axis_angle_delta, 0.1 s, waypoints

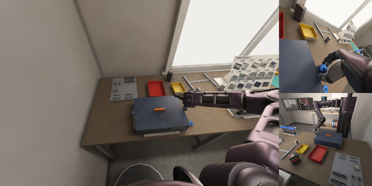R 417 -397 105, 1 1 -100, 46 -89 0, 28, tips 13 19 104, 19 59 105, 4 60 106, -8 34 49, -18 33 44. Base. Head -12 48. Camera 128 -20 645, 65 -14 -74, -21 -98 0

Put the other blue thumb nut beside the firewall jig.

position: 0.0 0.1 -0.2; rotation: 0.01 0.02 -1.00 22.4; gripper: 2.7; thumb: 0.0 0.0 0.0; index: 0.0 -0.1 0.0; middle: 0.1 0.0 -0.1; ring: 0.0 0.0 0.3; little: 0.0 -0.1 0.3
base: 0.0 -0.1 0.0
head: 0.2 0.6
